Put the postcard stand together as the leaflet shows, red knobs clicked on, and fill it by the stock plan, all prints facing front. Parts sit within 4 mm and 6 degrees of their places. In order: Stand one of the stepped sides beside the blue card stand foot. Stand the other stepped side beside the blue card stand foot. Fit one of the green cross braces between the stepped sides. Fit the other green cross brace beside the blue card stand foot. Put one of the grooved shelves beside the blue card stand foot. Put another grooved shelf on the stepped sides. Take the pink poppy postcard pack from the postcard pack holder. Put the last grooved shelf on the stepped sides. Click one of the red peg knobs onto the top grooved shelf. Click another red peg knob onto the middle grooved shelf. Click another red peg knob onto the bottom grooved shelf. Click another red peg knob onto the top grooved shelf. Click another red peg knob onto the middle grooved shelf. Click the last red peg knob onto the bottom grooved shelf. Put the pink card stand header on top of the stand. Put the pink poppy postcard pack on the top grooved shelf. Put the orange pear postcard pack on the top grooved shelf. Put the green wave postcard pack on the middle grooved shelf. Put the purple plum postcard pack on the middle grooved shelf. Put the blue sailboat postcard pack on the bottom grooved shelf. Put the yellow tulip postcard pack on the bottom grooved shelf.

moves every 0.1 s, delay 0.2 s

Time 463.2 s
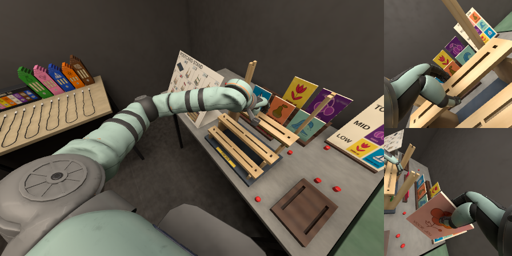C550 R621534282504599516523483596003t513531605i521546606m506547606e620518182 L560589343524596510419526447042t513488605i520433606m505433605e458568335 E528544

hold
L498499500
L496499499
L498499499
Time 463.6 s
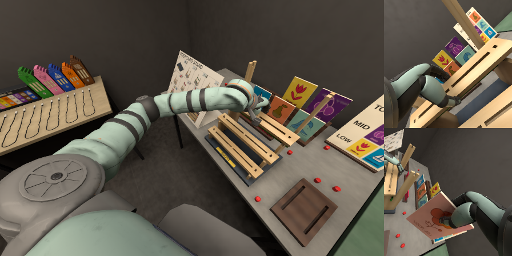C550 R621534282503599516523483596003t513531605i521546606m506547606e620518182 L561589343524596510419526447042t513488605i520433606m505433605e459568336 E528544

L500499500499500501500
L500499501496500506500
L501498501493500511500
L502499501491500513500
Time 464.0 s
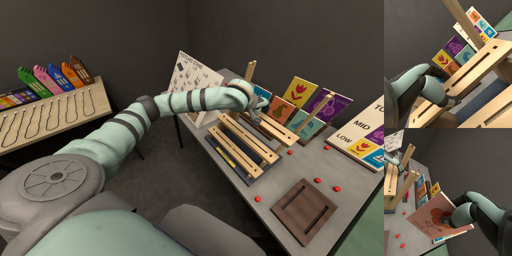C550 R621534282504599516523483596003t513531605i521546606m506547606e620518182 L561590343520598508418521447042t513487605i520433606m505433605e460567336 E528544

L502499502491500513500
L500498501495500508500
hold
L498497499500500500500
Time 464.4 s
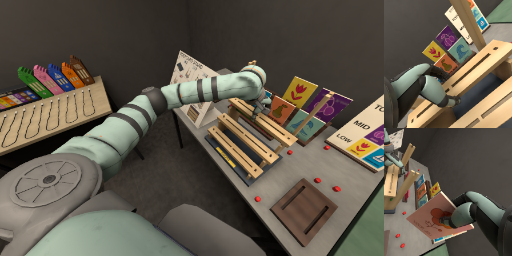C550 R621534282503599516523483596003t513531605i521546606m506547606e620518182 L562590344503600496416500446042t513487605i520433606m505433605e467560336 E528544

hold
hold
L499493500
L498487500501500499500
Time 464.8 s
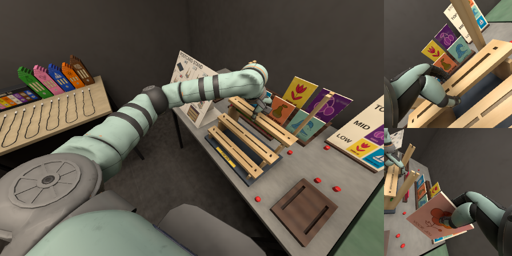C550 R620534282504599516523483596003t513531605i521546606m506547606e620518182 L562590344503600496416500446042t513487605i520433606m505433605e468560336 E528544

L496489498504500494500
L494493496507500488500
L492495496509500486500
L492496496508500487500
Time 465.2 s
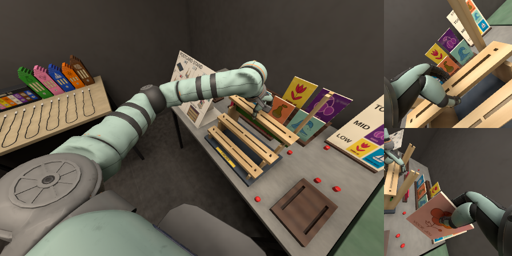C550 R620534282503599516523483596003t513531605i521546606m506547606e620518182 L561586343512599502417511446042t513487605i520433606m505433606e463561337 E528544

L495497497505500491500
hold
hold
hold
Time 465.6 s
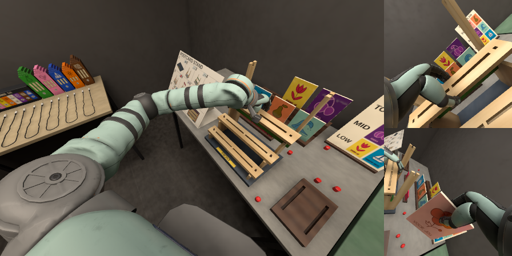C550 R621534282504599516523483596003t513531605i521546606m506547606e621518182 L560586342525596510419527447042t513487605i520433606m505433606e458566336 E528544

hold
L498498499
hold
hold
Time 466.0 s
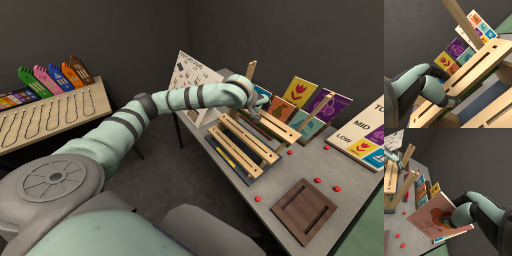C550 R621534282503599516523483596003t513531605i521546606m506547606e620518182 L560586342525596510419526447042t513487605i520433606m505433606e458566336 E528544

L499503499499501499500
L500507499498501498500
L500506500
L499504500
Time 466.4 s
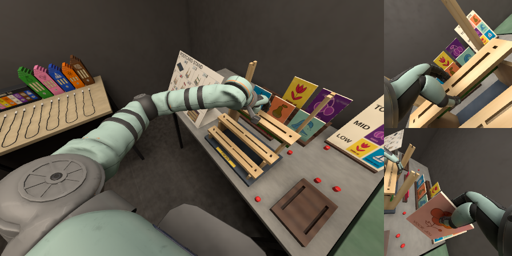C550 R621534282504599516523483596003t513531605i521546606m506547606e620518182 L560588342526596508419527448042t513487605i520433606m505433606e457568336 E528544

L500501500
L501499501
L501499501
L501499501
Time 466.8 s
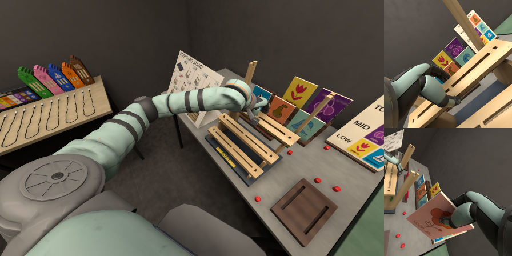C550 R621534282504599516523483596003t513531605i521546606m506547606e620518182 L561589343527596508419527448042t513487605i520433606m505433605e458568335 E528544

L499499499
L496499498
L498499499
L500499500499501501500
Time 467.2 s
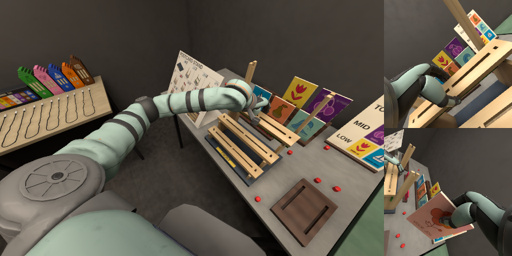C550 R621534282503599516523483596003t513531605i521546606m506547606e620518182 L561589343527596508419527448042t513487605i520433606m505433606e458569335 E528544

L501498501496501506500
L501498501493500511500
L502498501491500514500
L502499502491500513500
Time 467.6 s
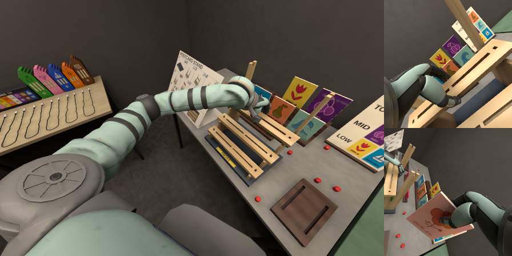C550 R621534282504599516523483596003t513531605i521546606m506547606e620518182 L562590343518598502417516447042t513487605i520433606m505433606e462565336 E528544

L500498501495500508500
hold
hold
L498498499
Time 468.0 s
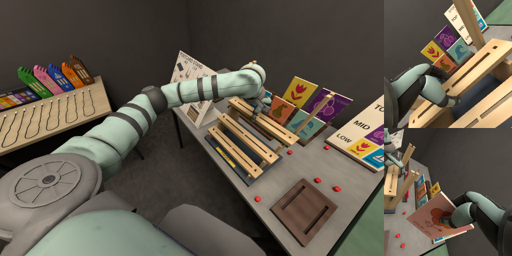C550 R620534282503599516523483596003t513531605i521546606m506547606e620518182 L562590343505600493416500446042t513488605i520433606m505433606e466560336 E528544

hold
hold
L499498499
L499498499
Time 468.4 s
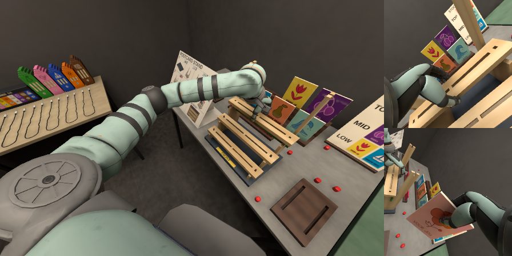C550 R621534282504599516523483596003t513531605i521546606m506547606e620518182 L562590343505600494416501446042t513488605i520433606m505433606e467560336 E528544

L499498499
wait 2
L499502499
L499506499
L498507500
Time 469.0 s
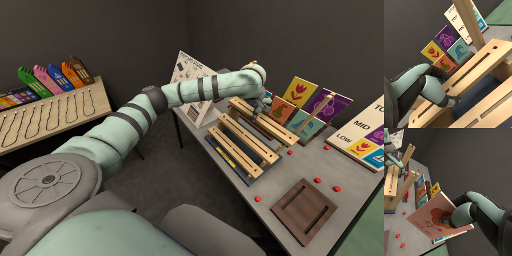C550 R621534282504599516523483596003t513531605i521546606m506547606e620518182 L562590343505600494416501446042t513488605i520433606m505433606e467560336 E528544

L498507499
L499505499
L499502500
hold
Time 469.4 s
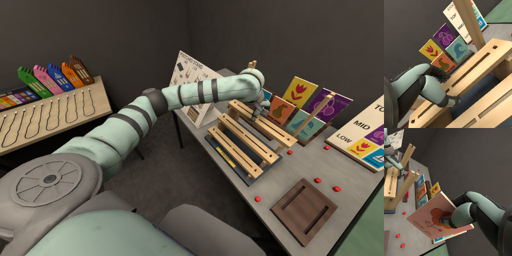C550 R621534282504599516523483596003t513531605i521546606m506547606e620518182 L562594343505600494416501446042t513488605i520433606m505433606e467562336 E528544

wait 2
L498499499t500495500i500502500m500503500
Lt500499500i500499500m500500501
Lt500501500m500499500
Lt500502500i500498500m500498500
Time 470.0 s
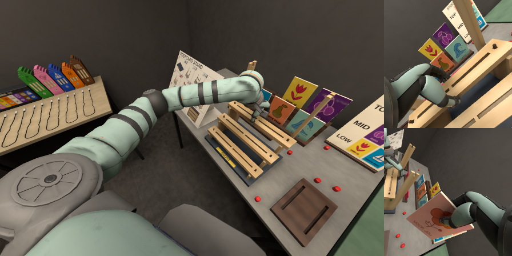C550 R621534282504599516523483596003t513531605i521546606m506547606e620518182 L562595343505600494416501446044t513489605i520432606m505432606e466563336 E528544

Lt500502500i500498500m500498499
Lt500503500i500497500m500497500
Lt500507500i500494500m500494500
Lt500506500m500495500
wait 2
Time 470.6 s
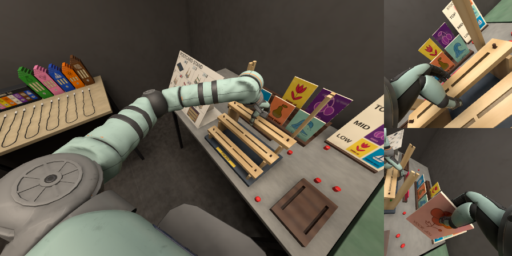C550 R621534282504599516523483596003t513531605i521546606m506547606e620518182 L562595343505600494416501446055t513494605i520426606m506427606e466563336 E528544

L498492500
L498480501
L497471500501500500500
L496467499502501499500
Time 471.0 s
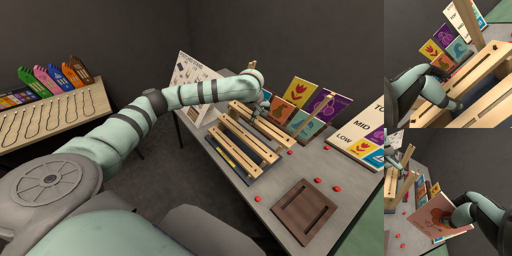C550 R621534282504599516523483596003t513531605i521546606m506547606e620518182 L562591343505600494416501446058t513496605i520425606m506425606e467560336 E528544

L492476489504503498500
L485493472507504498500
L481509461507504498500
L480518458504504499500
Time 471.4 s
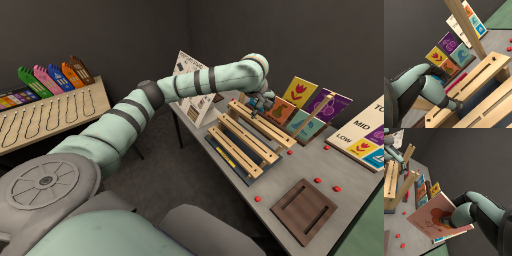C550 R620534282503599516523483596003t513531605i521546606m506547606e620518182 L559582338507600500414506449058t513496605i520425606m506425606e463556338 E528544

L482522458502502500500
L484523457502501500500
L487524456
L490525456500501501500
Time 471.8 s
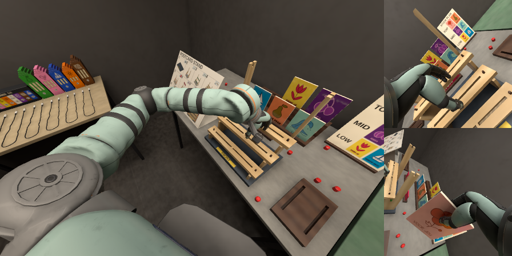C550 R621534282504599516523483596003t513531605i521546606m506547606e620518182 L551592320509599506412511453058t513496605i520425606m506425606e460562337 E528544

L495525456
L499525457499499501500
L504526458499499502500
L508528460499499503500
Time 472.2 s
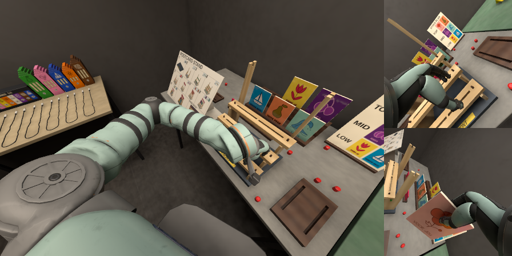C550 R621534282504599516523483596003t513531605i521546606m506547606e620518183 L549604300508600506412510453058t513496605i520425606m506425606e467571333 E528544

L511530463498498503500
L513530468497497503500
L512528476496497503500
L507523486497498502500
